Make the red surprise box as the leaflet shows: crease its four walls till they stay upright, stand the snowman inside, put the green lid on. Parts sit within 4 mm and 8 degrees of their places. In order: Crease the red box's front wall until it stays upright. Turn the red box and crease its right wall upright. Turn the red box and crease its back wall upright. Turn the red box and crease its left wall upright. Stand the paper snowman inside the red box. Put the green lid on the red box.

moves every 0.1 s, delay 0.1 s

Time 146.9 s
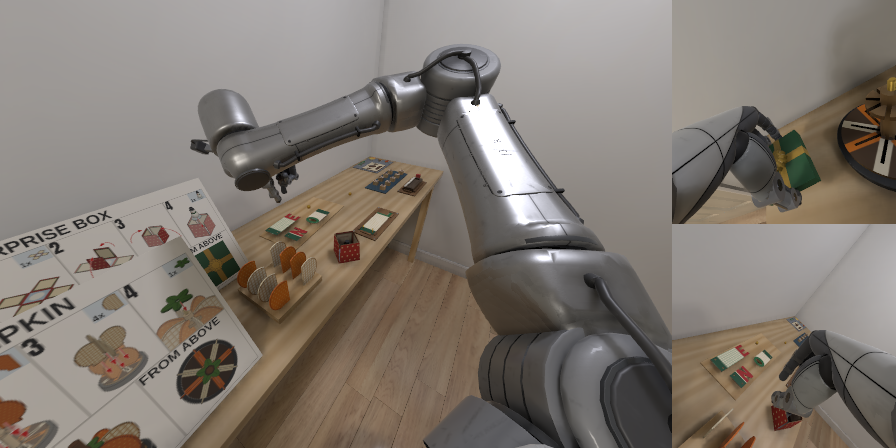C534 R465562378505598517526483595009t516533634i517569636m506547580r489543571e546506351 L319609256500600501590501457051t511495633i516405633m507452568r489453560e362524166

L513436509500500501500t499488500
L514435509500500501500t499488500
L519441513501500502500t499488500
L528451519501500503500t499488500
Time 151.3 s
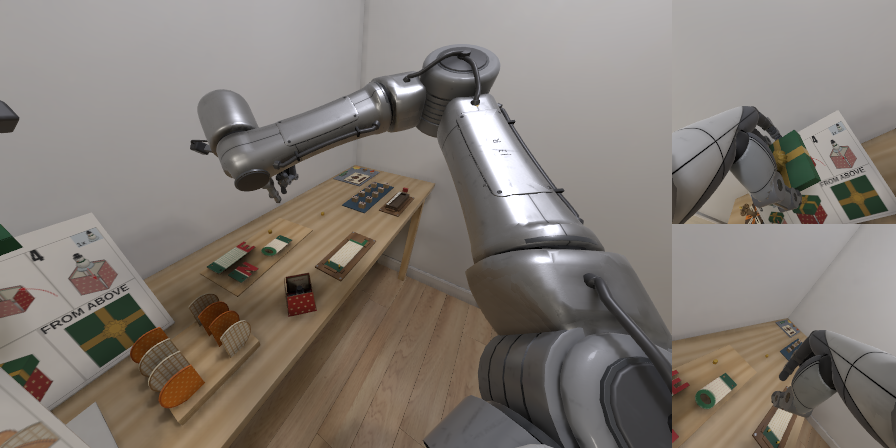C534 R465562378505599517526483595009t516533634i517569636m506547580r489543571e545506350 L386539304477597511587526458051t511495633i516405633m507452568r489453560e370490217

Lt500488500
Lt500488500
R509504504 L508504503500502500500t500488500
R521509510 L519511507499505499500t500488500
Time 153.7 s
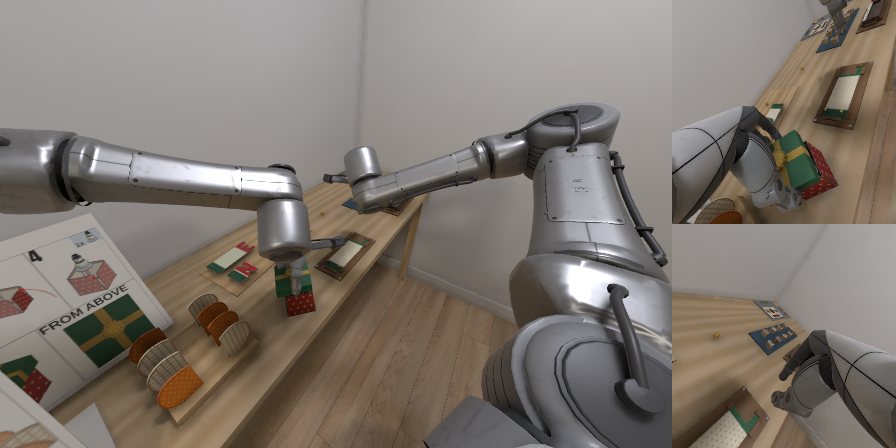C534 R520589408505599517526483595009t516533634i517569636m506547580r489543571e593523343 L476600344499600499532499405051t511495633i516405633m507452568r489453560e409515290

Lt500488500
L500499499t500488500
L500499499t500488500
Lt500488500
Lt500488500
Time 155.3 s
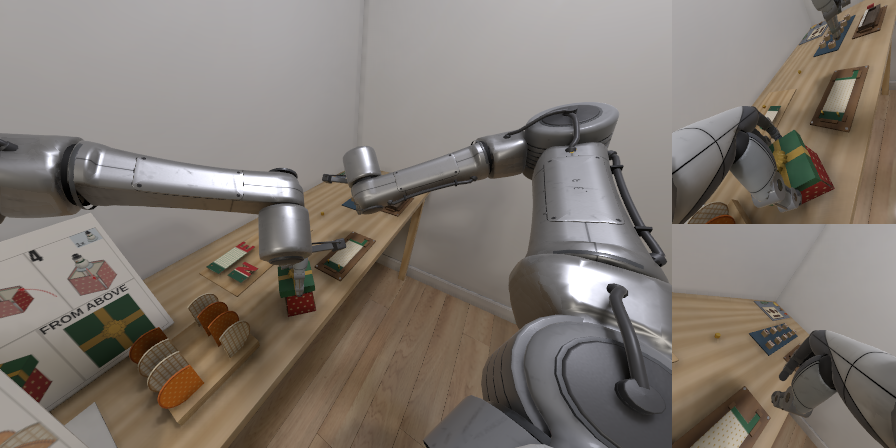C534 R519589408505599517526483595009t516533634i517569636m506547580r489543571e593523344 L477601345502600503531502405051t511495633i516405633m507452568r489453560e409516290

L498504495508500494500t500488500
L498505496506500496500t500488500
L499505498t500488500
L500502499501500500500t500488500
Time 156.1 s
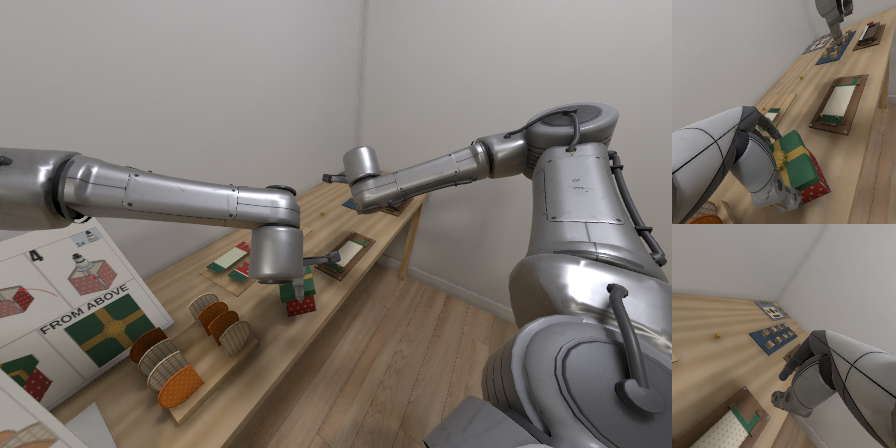C534 R519589408505598517526483595009t516533634i517569636m506547580r489543571e593523344 L477604345506599509531506405051t511495633i516405633m507452568r489453560e406519290

L502505502491500505500t500488500
L501506501495500503500t500488500
L500507500t500488500
L500506500t500488500
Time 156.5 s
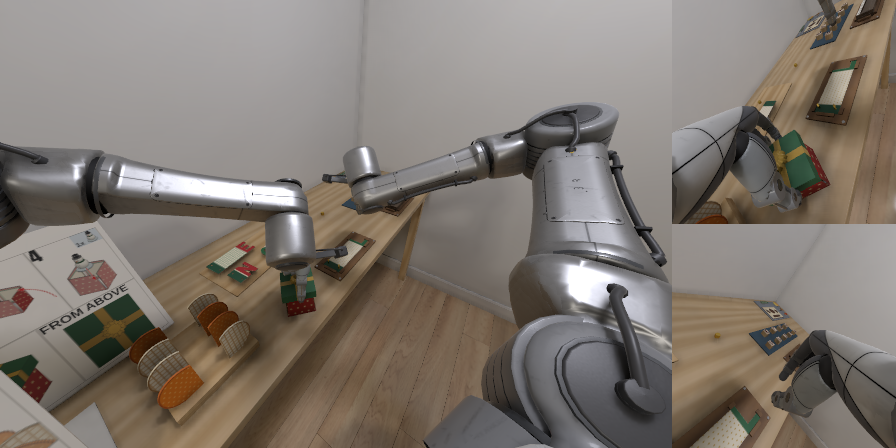C534 R519589408505599517526483595009t516533634i517569636m506547580r489543571e593523344 L477607345500600498531498405051t511495633i516405633m507452568r489453560e411520292

L500504500t500488500
L500502500t500488500
L500501499t500488500
Lt500488500
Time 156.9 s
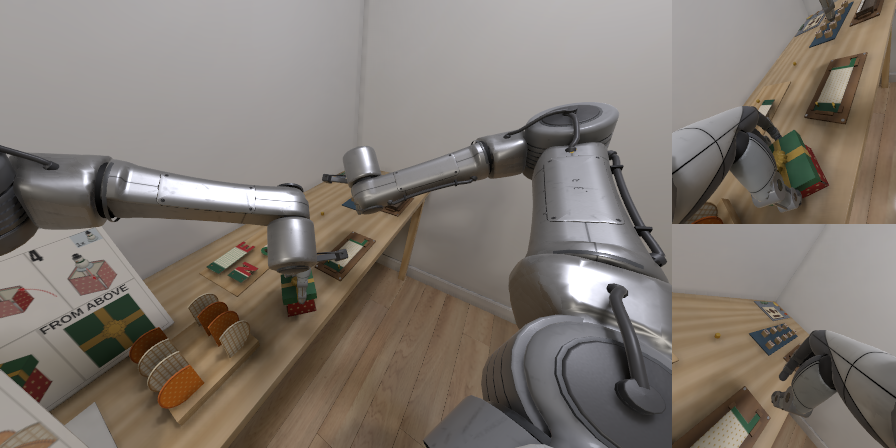C534 R519589408505599517526483595009t516533634i517569636m506547580r489543571e593523344 L478609346500600498531498405051t511495633i516405633m507452568r489453560e411521293

Lt500488500
Lt500488500
Lt500488500
Lt500492500i501508500
Lt500498500i500502500
Lt500501500i500500501
Li500499501
Lt500501500i500499502
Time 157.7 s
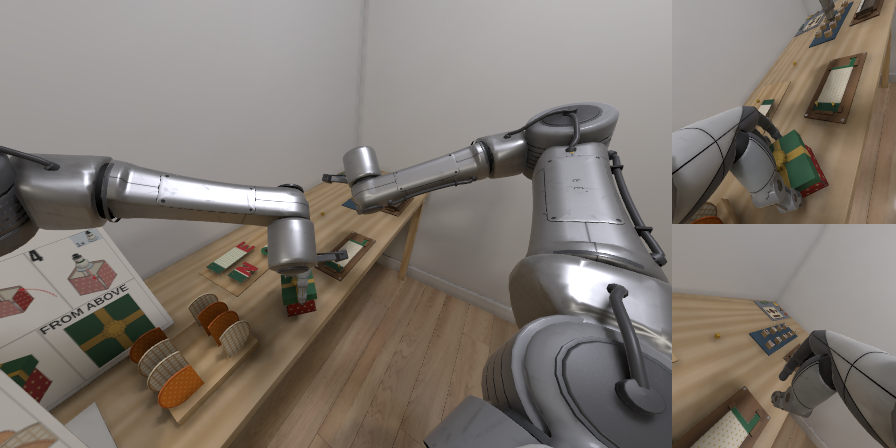C534 R519589408505599517526483595009t516533634i517569636m506547580r489543571e593523344 L478609346500600498531498405053t511496633i517403634m507452568r489453560e411521293

Lt500501500
Lt499504500i500497501
Lt499506500i500494500m500501504r500502504
Lt499507500i500492500m500502507r500503507
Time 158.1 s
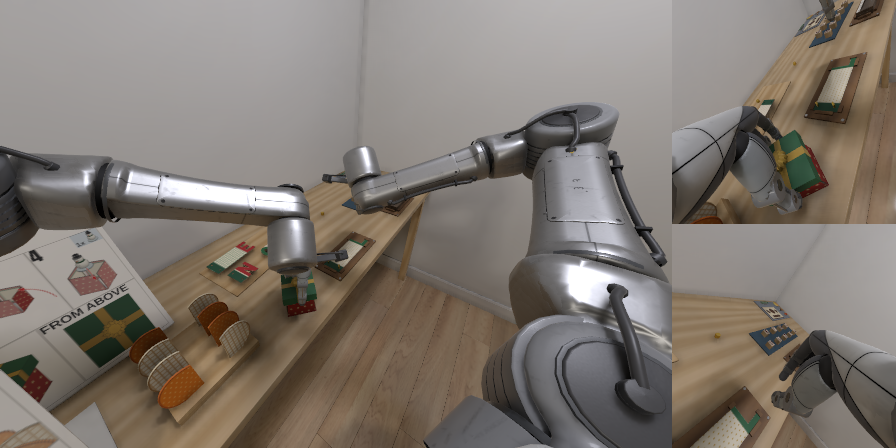C534 R519589408505599517526483595009t516533634i517569636m506547580r489543571e593523344 L478609346500600498531498405057t511499633i517401635m507452568r489453560e411521293

Lt500504500i500495500m500502508r500503507
Lt500501500m500500507r500501506
Lm500499505r500500504
L500496499m500499504r500500503
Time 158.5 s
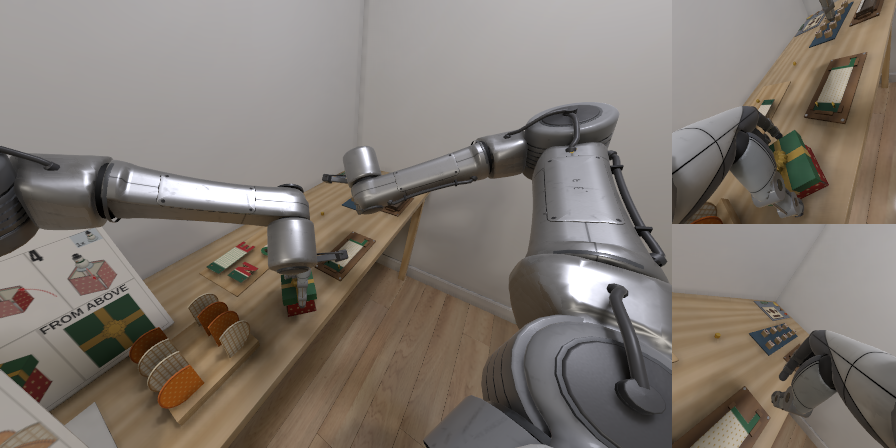C534 R519589408505599517526483595009t516533634i517569636m506547580r489543571e593523344 L478609346500600498531498405064t510504633i516394635m507454577r489456569e411521293

L500485499
L499473497
L496466492
L491467485
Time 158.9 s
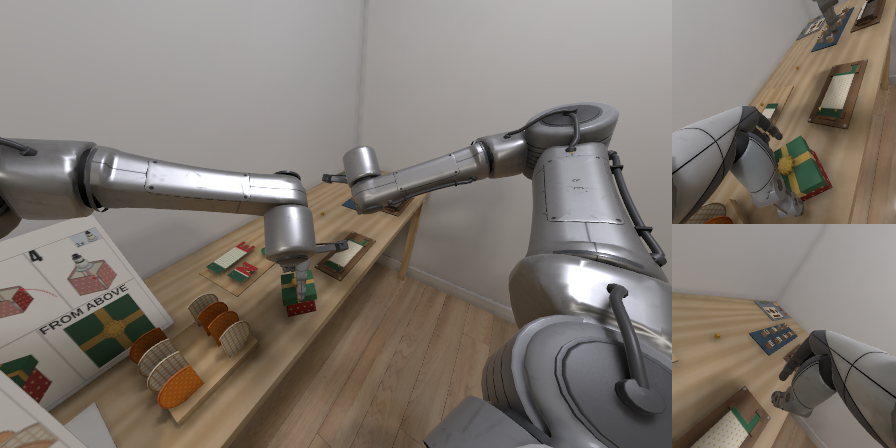C534 R519589408505599517526483595009t516533634i517569636m506547580r489543571e593523343 L477602345500600498531499405064t510504633i516394635m507453580r489456571e411518292

L486476478e484480484
L481486470
L476490461
L472489455
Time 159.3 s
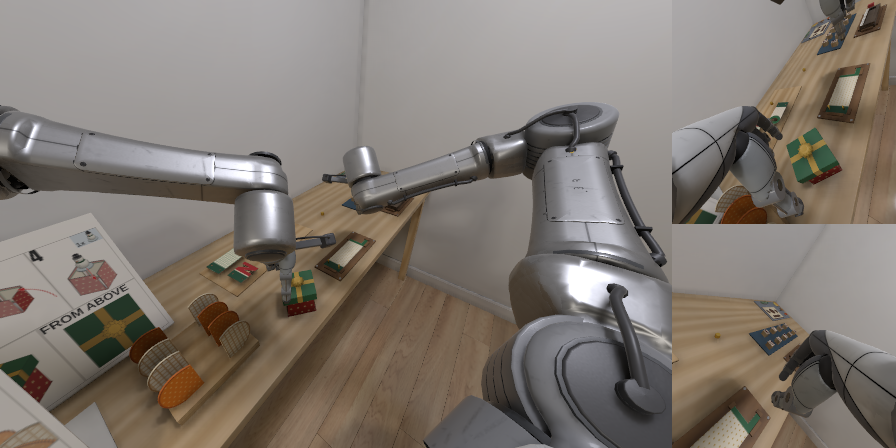C534 R519589408505599517526483595009t516533634i517569636m506547580r489543571e593523344 L471593335500600499531499405064t510504633i516394635m507453580r489456571e404509285

L472483455
L476479460
L483481470
L489487480
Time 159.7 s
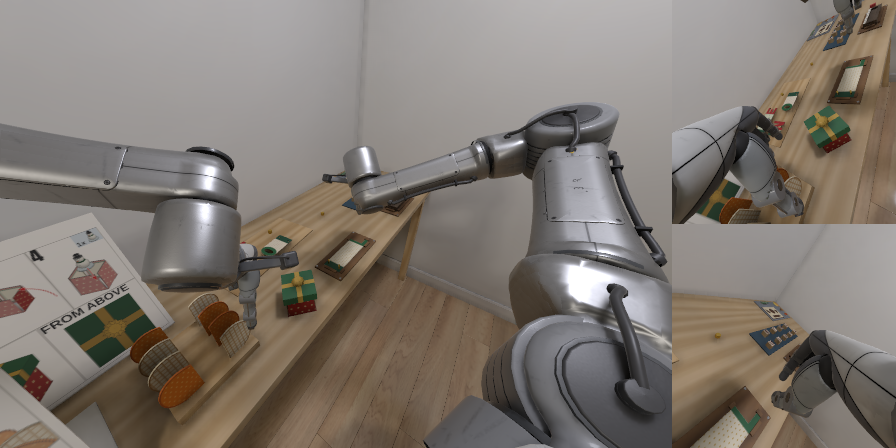C534 R520589408505599517526483595009t516533634i517569636m506547580r489543571e593523344 L460585318500600500531500405064t510504633i516394635m507453580r489456571e392502273

L494493490
hold
hold
hold
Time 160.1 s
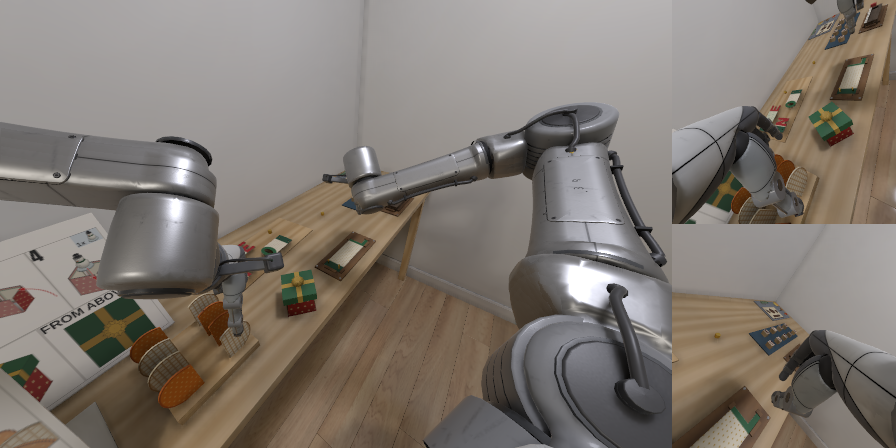C534 R520589408505599517526483595009t516533634i517569636m506547580r489543571e593523344 L458583315500600499531499405064t510504633i516394635m507453580r489456571e388500268

hold
hold
hold
hold
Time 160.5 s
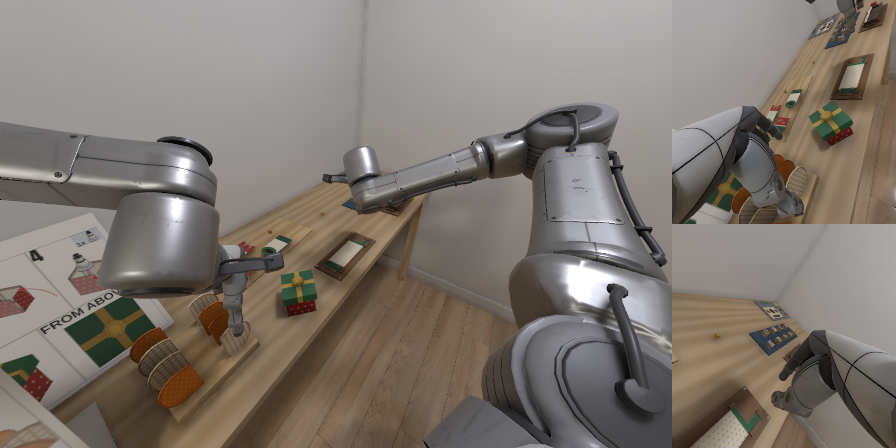C534 R520589408505599517526483595009t516533634i517569636m506547580r489543571e593523344 L458583315500600498531499405064t510504633i516394635m507453580r489456571e388500268

hold
hold
hold
hold
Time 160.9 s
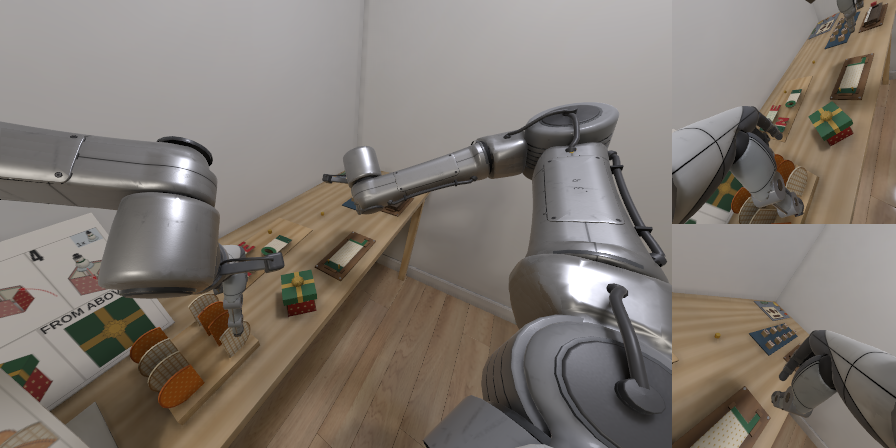C534 R520589408505599517526483595009t516533634i517569636m506547580r489543571e593523344 L458583315500600498531499405064t510504633i516394635m507453580r489456571e388500268

done
